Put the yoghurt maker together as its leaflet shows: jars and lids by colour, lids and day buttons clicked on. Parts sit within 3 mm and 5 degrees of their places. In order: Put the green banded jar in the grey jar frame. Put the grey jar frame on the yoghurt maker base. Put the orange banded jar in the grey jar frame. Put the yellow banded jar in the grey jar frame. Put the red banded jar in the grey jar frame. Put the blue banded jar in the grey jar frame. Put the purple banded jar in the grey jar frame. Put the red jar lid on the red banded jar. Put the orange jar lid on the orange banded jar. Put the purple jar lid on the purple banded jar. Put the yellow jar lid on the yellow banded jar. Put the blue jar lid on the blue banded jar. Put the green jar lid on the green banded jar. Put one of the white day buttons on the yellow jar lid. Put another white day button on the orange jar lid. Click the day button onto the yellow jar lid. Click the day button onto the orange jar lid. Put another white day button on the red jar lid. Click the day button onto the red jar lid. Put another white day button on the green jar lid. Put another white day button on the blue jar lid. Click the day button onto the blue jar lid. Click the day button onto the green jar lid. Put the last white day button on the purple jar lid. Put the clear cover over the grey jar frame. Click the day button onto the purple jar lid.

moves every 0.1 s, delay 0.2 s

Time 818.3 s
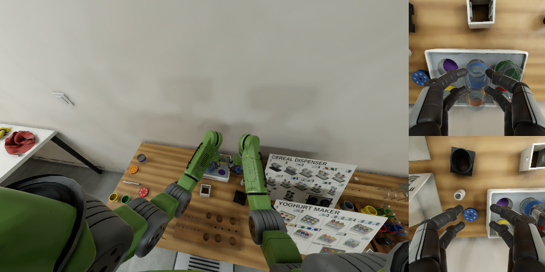C550 R550686341500600500402500520048t518468647i518532646m482532646r482468647e551635264 L510696353500600500402500520031t519522646i518475647m482477646r482522646e473640285

L499505499t499488496i500519494m500516494r500483494
hold
L500501499
hold
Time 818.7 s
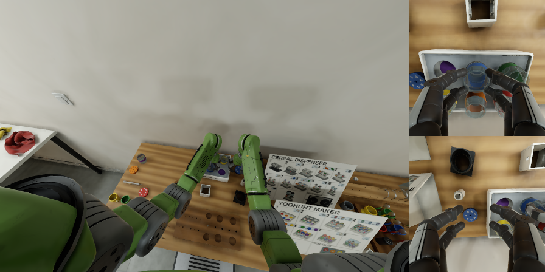C550 R550686341500600500402500520048t518468647i518532646m482532646r482468647e551635264 L510699353500600500402500520031t519522646i518475647m482477646r482522646e473640285

hold
Rt500497500i500502500m500503500r500497500 Lt499491497i500515495m500513496r500486495
R500500500t500493500i500507500m500507500r500493500 Lt500497499i500505499m500505499r500495499
Rt500493500 Lt500501500i500499500m500499500r500501500
Lt500501500m500498500r500502500
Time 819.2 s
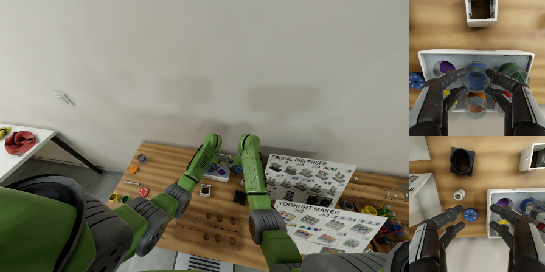C550 R550686341500600500402500520052t518466647i518534646m482534646r482466647e551635264 L511699353500600500402500520032t519523646i518475647m482477646r482522646e473640285

Lt500502500i500498500m500498500r500502500
Lt500502500i500497500m500497500r500503500
Lt500506500i500494500m500494500r500507500
Lt499507500i500494500m500494500r500507500
L499494499t499505500i500497500
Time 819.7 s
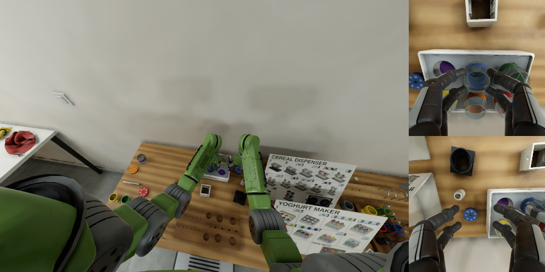C550 R550686341500600500402500520062t518461647i518539646m482539646r482462647e551635264 L511699353500600500402500520038t519526647i518472647m482474646r482525647e473640285

L498489499
L492485500
L484484501
L471486503
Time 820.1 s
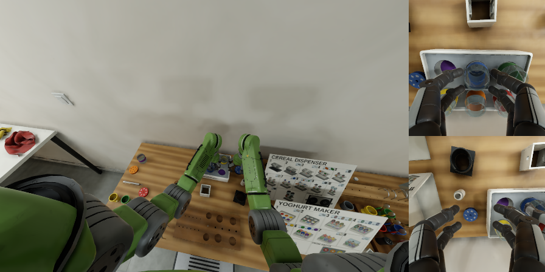C550 R550686341500600500402500520062t518461647i518539646m482539646r482461647e551635264 L510697353500600500402500520047t518531647i518468647m482469646r482531647e473640285

L459489504e484507498
L449493505
L444495506
L441495507
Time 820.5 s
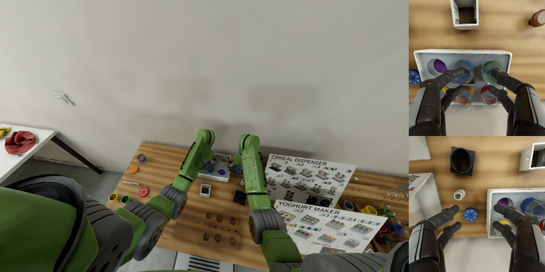C550 R550686341500600500402500520062t518461647i518539646m482539646r482461647e551635264 L497690354500600501402500520047t518531647i518468647m482469646r482531647e467641283

L441497507
L442498508
L442499509
L442500509
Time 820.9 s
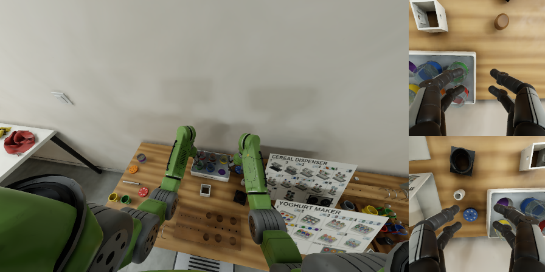C550 R550685341500600500402500520062t518461647i518539646m482539646r482461647e551635264 L473689357500600500402500520047t518531647i518468647m482469646r482531647e459642283

L442501510
L443501510
L443502511
L443502511
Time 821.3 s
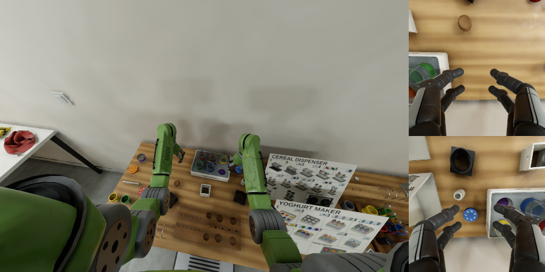C550 R550685341500600500402500520062t518461647i518539646m482539646r482461647e551635264 L449689362500600500402500520047t518531647i518468647m482469646r482531647e451640286

L443503511
L444503511501499501500
L444502511
L444502511
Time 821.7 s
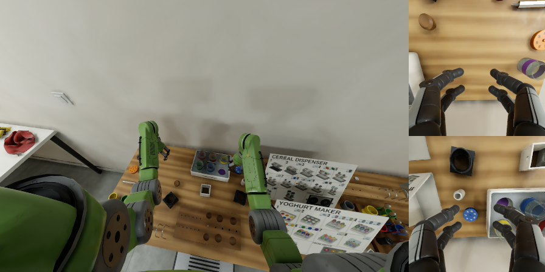C550 R550685341500600500402500520062t518461647i518539646m482539646r482461647e551635264 L428690366500600500402500521047t518531647i518468647m482469646r482531647e445637291

L447502510
L465501506
L485499502
L492499501
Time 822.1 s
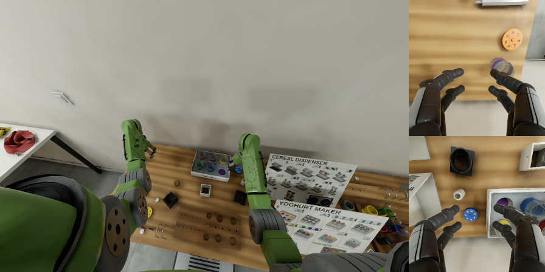C550 R550685341500600500402500520062t518461647i518539646m482539646r482461647e552635264 L403692371500600500402500520047t518531647i518468647m482469646r482532647e432629300

L487499502
L476500504500500500500
L469501505
L477500504
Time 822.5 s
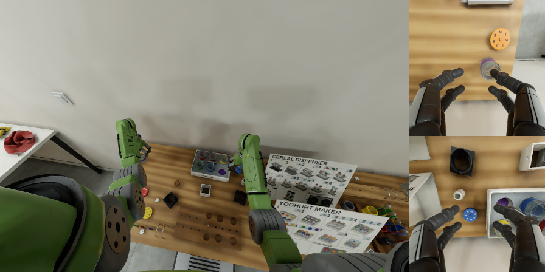C550 R550685341500600500402500520062t518461647i518539646m482539646r482461647e551635264 L397693372500600500402500520047t518531647i518468647m482469646r482532647e428626303

L491499501
L500498499
hold
hold
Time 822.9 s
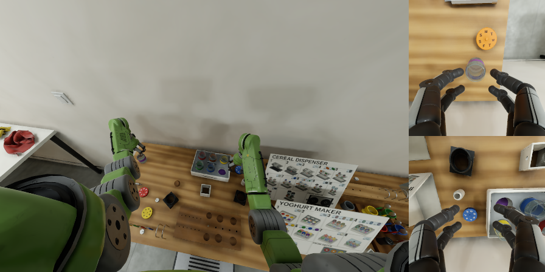C550 R551685341500600500402500520062t518461647i518539646m482539646r482461647e552635264 L389693374500600500402500520047t518531647i518468647m482469646r482532647e425622305

hold
hold
hold
hold
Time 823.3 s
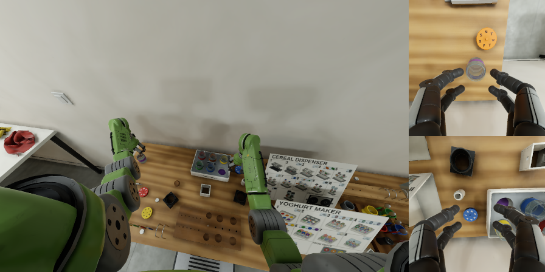C550 R550685341500600500402500520062t518461647i518539646m482539646r482461647e551635264 L389693374500600500402500520047t518531647i518468647m482469646r482532647e425622305

hold
R502499498 L502498498
hold
L502498499
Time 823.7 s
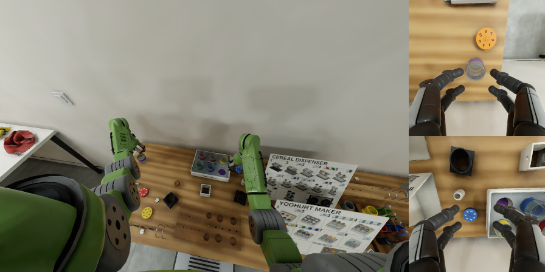C550 R551685341500600500402500520062t518461647i518539646m482539646r482461647e552635264 L389693374500600500402500520047t518531647i518468647m482469646r482532647e425622305

hold
R501500499
L501500499t500503500i500498500m500497500r500503500
L502505499i500497500m500496500
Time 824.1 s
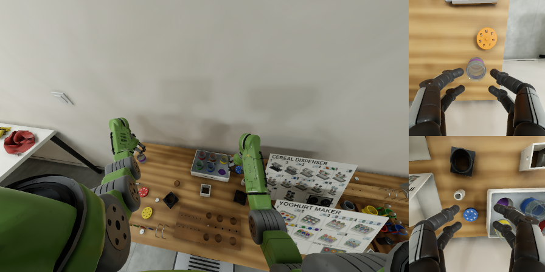C550 R551685341500600500402500520062t518461647i518539646m482539646r482461647e552635264 L389693374500600500402500520047t518531647i518468647m482469646r482532647e425622305

L503510499t500503500r500503500
L503514499
L502516499
L501516499
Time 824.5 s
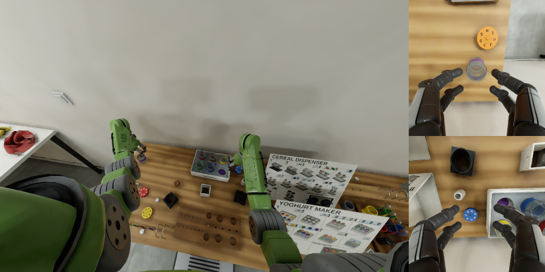C550 R551685341500600500402500520062t518461647i518539646m482539646r482461647e552635264 L390696374500600500402500520053t518534647i518466647m482465646r482534647e425622306

L501514498
L501510498
L501506498
hold
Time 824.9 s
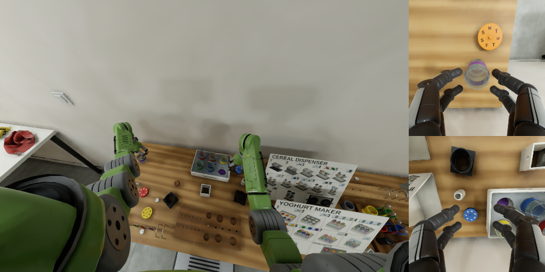C550 R551685341500600500402500520062t518461647i518539646m482539646r482461647e552635264 L390703374500600500402500520053t518535647i518465647m482465646r482535647e425621307

hold
hold
L501499499
hold
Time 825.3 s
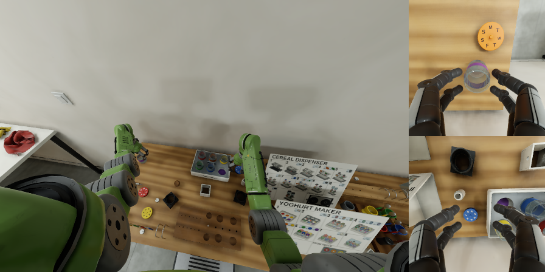C550 R551685341500600500402500520062t518461647i518539646m482539646r482461647e552635264 L390704374500600500402500520053t518535647i518465647m482465646r482535647e424621307

hold
hold
R506499492 L500498498t500495500i500505500m500505500r500495500
R512499483 L499498497
R518500473500501500500 Lt500495500i500505500m500505500r500495500
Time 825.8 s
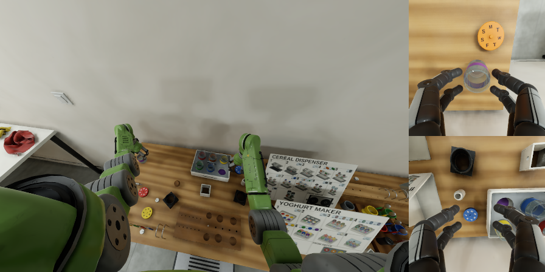C550 R551685340500600500402500520062t518461647i518539646m482539646r482461647e552635263 L390704374500600500402500520053t518535647i518465647m482465646r482534647e424620307

R522500469e504502472 Lt500495500i500505500m500505500r500495500
R519500473e503500477 Lt500495500i500505500m500505500r500495500
R515500480e501499484 Lt500495500i500505500m500505500r500495500e500499501
R516500479500501499500 Lt500495500i500505500m500505500r500495500
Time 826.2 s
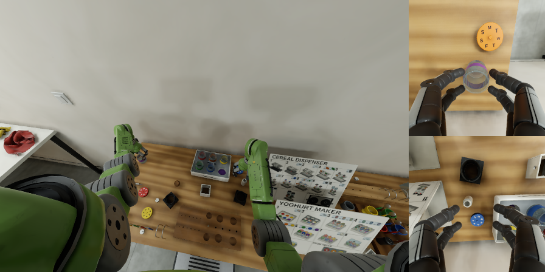C550 R558686330500600500402500521062t518461647i518539646m482539646r482461647e554637253 L390705374500600500402500520041t518528647i518471647m482471647r482529647e424620308

R518500475 Lt500495500i500505500m500505500r500495500
R513499481 L501499499t500501500i500501500m500499500r500495500
Lt500496498i500506498m500506498r500495498
Lt500489496i500516494m500516495r500486495
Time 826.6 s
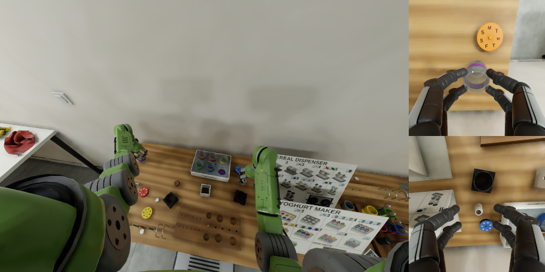C550 R565685321500600501402500521062t518461647i518539646m482539646r482461647e554637245 L389704374500600500402500520033t518524647i518475647m482474647r482524647e424620308

L501499499t500484495i500523492m500523492r500479492
L501494499t500488496i500518494m500518494r500483494
L501488499
L502480498i500518494
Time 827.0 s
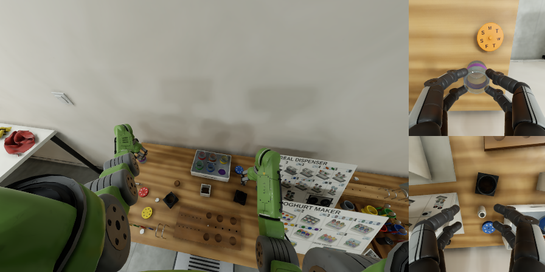C550 R565685321501600500402501521062t518461647i518539646m482539646r482461647e554637245 L390704374500600500402500520030t519522646i518476646m482476646r482523646e424621307

R501500498 L505473498
L511466497i500519494m500519494r500481494
L520462497t500487495i500522492m500521492r500479492
L532463495t500485495i500524491m500524492r500476491
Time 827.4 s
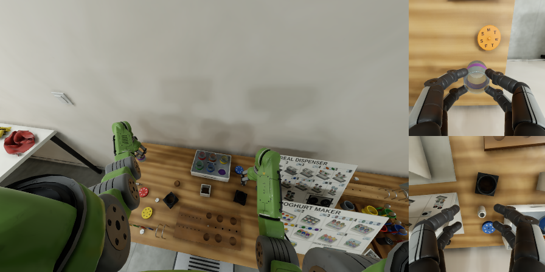C550 R565685321501600500402501521062t518461647i518539646m482539646r482461647e554637245 L391696374500600501402500520030t519522646i518476646m482476646r482523646e427624304

L542467494t499484494i500525490m500525490r500475490
L550473492
L553479492
L555485492
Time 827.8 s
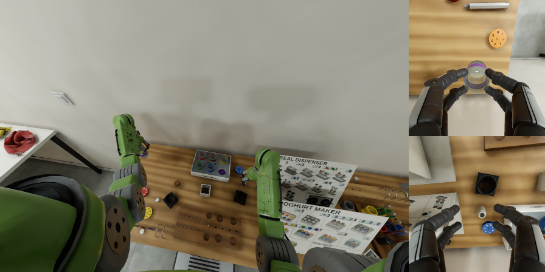C550 R565686321501600500402501521062t518461647i518539646m482539646r482461647e554637245 L404682372499600501402499520029t519521646i518476646m482476646r482523646e435630299

L556488492
L557491491
L557494491
L557496490
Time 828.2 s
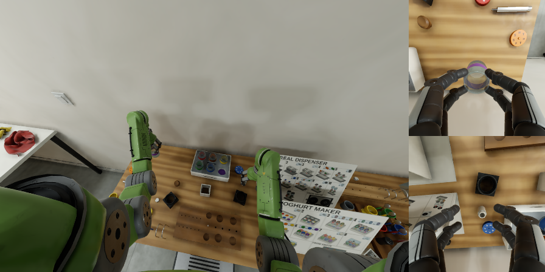C550 R565686321501600500402501521062t518461647i518539646m482539646r482461647e553637245 L427676369499600501402499520029t519521646i518476646m482476646r482523646e445633295

L557496489
L556495489
L556495489
L556494488
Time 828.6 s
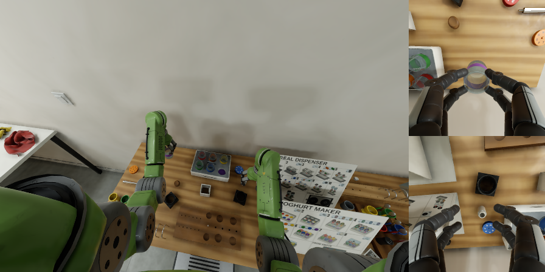C550 R565686321501600500402501521062t518461647i518539646m482539646r482461647e553637245 L447674366499600501402499520029t519521646i518476646m482476646r482523646e452635292

L556494487
L555493488
L554493487
L555494487
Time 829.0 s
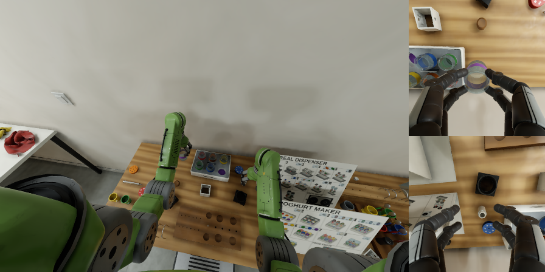C550 R565686321501600500402501521062t518461647i518539646m482539646r482461647e553637245 L473672361499600501402499520029t519521646i518476646m482476646r482523646e462635289

L555496487
L554498487
L554500487
L554504487
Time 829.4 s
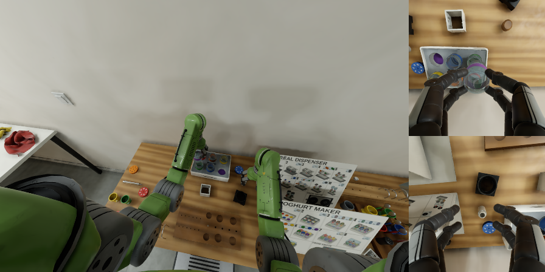C550 R565686321501600500402501521062t518461647i518539646m482539646r482461647e553637245 L496670356499600500402499520029t519521646i518476646m482476646r482523646e471634289

L550508487
L532506491
L514502496
L507502498
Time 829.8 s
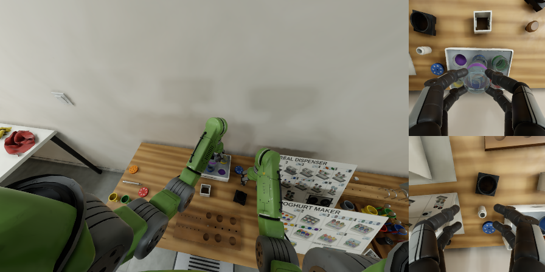C550 R565686321501600500402501521062t518461647i518539646m482539646r482461647e553637245 L515672352499600500402499520029t519521646i518476646m482476646r482523646e478634289

L511504496
L521509494
L527513493
L520510495
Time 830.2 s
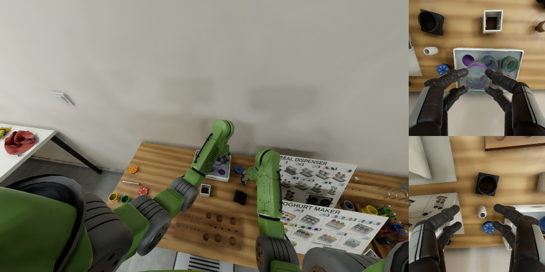C550 R565686321501600500402501521062t518461647i518539646m482539646r482461647e553637245 L523674350500600500402500520029t519521646i518476646m482476646r482523646e482634289

hold
hold
hold
hold
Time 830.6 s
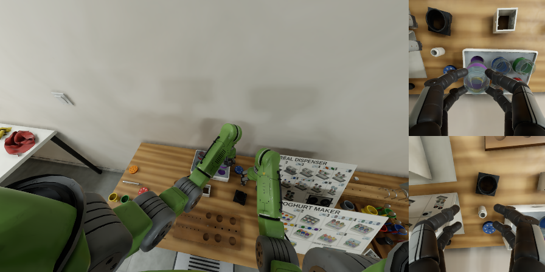C550 R565686321500600500402500521062t518461647i518539646m482539646r482461647e552637245 L529678349500600500402500520029t519521646i518476646m482476646r482523646e483634289

Lt499485495i501525490m501525490r501475490
hold
hold
hold
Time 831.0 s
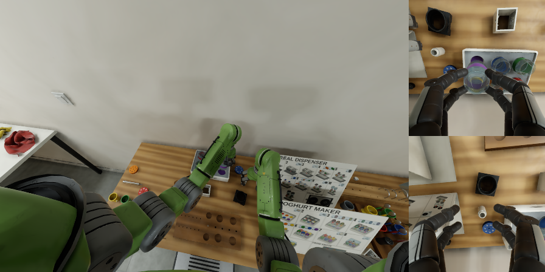C550 R565686321501600500402500521062t518461647i518539646m482539646r482461647e553637245 L529678349500600500402500520029t519522646i518476646m482476646r482523646e484634289

hold
R498499499 L498500499
L497500499
hold
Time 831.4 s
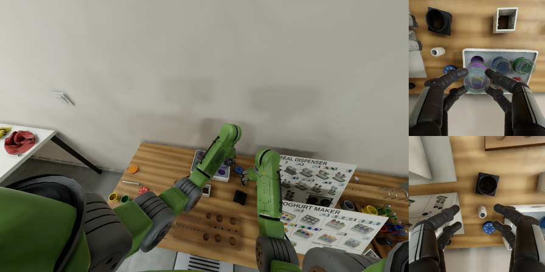C550 R565686321500600500402500521062t518461647i518539646m482539646r482461647e553637245 L529678349500600500402500520029t519522646i518476646m482476646r482523646e483634289

Le500489500
Le500488500
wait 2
L500506499
L501515499
L500524499
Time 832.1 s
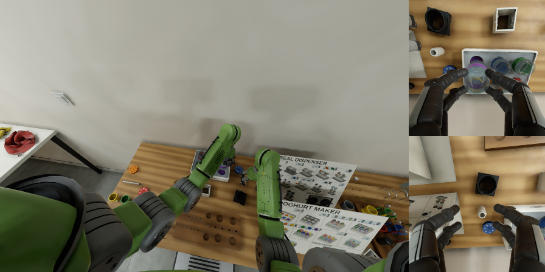C550 R565686321501600500402500521062t518461647i518539646m482539646r482461647e553637245 L529678349500600500402500520029t519522646i518476646m482476646r482523646e483634289

L500527500500500500500
L499523499
L499517499
L499514499i501525490m501525490r501475489
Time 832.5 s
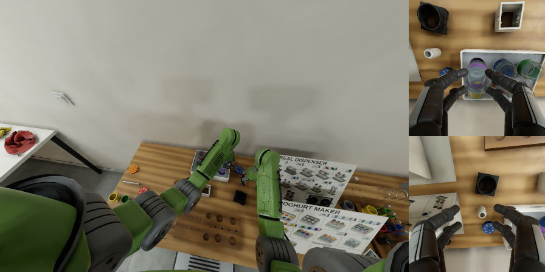C550 R565686321501600500402500521062t518461647i518539646m482539646r482461647e553637245 L529688349500600500402500520029t519522646i518476646m482476646r482523646e483636288

L499513499i501525490m501525490r501475489
L499511499i501525490m501525490r501475489
L499510499i501525490m501525490r501475490
L499509499i501525490m501525490r501475490
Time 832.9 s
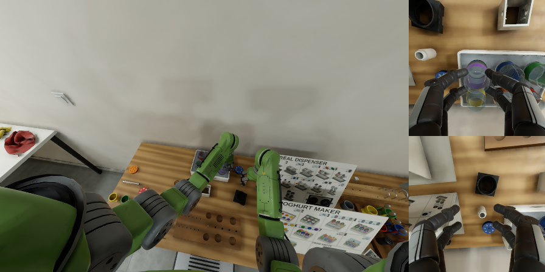C550 R565686321501600500402500521062t518461647i518539646m482539646r482461647e553637245 L529694349500600500402500520029t519522646i518476646m482476646r482523646e483636288

L499506499i501525490m501525490r501475490
L499503499i501525490m501525490r501475489
L499502499i501525490m501525490r501475489
Lt499486495i501525490m501525490r501475489
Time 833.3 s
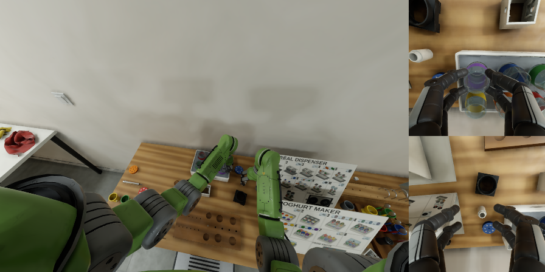C550 R565686321501600500402500521062t518461647i518539646m482539646r482461647e553637245 L529698349500600500402500520029t519522646i518476646m482476646r482523646e482637287

Li501525490m501525490r501475490
Li501525490m501525490r501475490
Li501525490m501525490r501475490
Lt499489496i501519493m501519493r501481493
Lt500496499i500507498m500507498r500493498
Lt500501500i500499500m500499500r500501500
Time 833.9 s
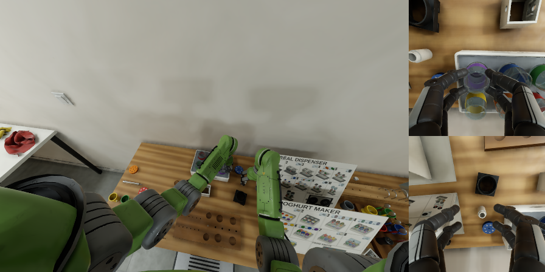C550 R565686321501600500402500521062t518461647i518539646m482539646r482461647e553637245 L529698349500600500402500520029t519522646i518476646m482476646r482523646e482637287

Lt500501500
Lt500501500i500498500m500498500r500502500
Lt500502500i500497500m500498500r500502500
Lt500506500i500494500m500494500r500506500
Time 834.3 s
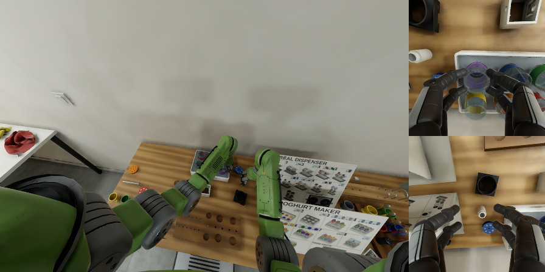C550 R565686321501600500402500521062t518461647i518539646m482539646r482461647e553637245 L529698349500600500402500520033t519524646i518475646m482474646r482525646e482637287

Lt500508500m500493500r500507500
Lm500496500r500505500
L499494499t500502500
L498489499
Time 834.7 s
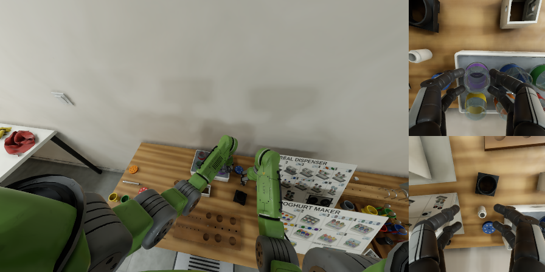C550 R565686321501600500402500521062t518461647i518539646m482539646r482461647e553637245 L529699349500600500402500520046t519531646i518469647m482468646r482531646e482637287

L493483500
L485481501
L471482501500499500500
L459486501
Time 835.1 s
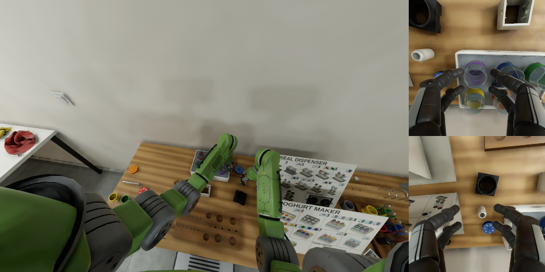C550 R565686321500600500402500521062t518461647i518539646m482539646r482461647e553637245 L526693349500600500402500520047t519531646i518469647m482468646r482531646e481637287

L449490499
L443492497499499501500
L440494493499498501500
L441496490
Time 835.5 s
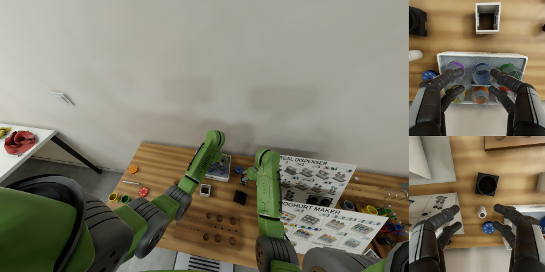C550 R565686321500600500402500521062t518461647i518539646m482539646r482461647e553637245 L507688349501600500402501518047t519531646i518469647m482468646r482531646e471641282

L442497487500499501500
L442498485500499501500
L442499483
L442500482499499501500
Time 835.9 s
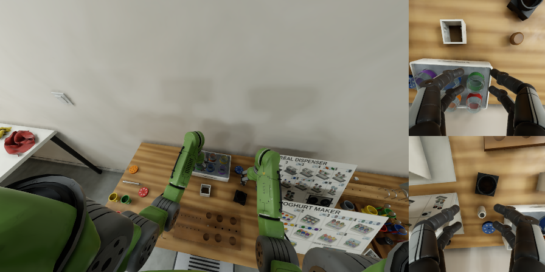C550 R565686321500600500402500521062t518461647i518539646m482539646r482461647e553637245 L484686344501600501401501517047t519531646i518469647m482468646r482531646e461645273

L442501483499498501500
L442501484
L442502484
L442503483500499501500
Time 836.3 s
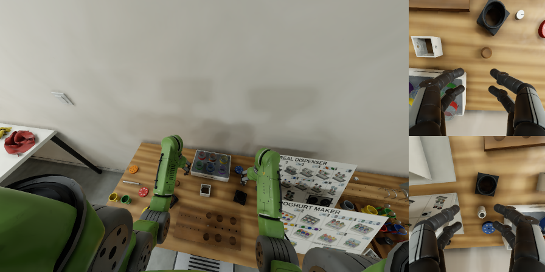C550 R565685321500600500402500521062t518461647i518539646m482539646r482461647e553637246 L460686338501600500401501515047t519531646i518469647m482468646r482531646e455647264

L443505483
L443508481499498502500
L444511480
L446515479500499501500
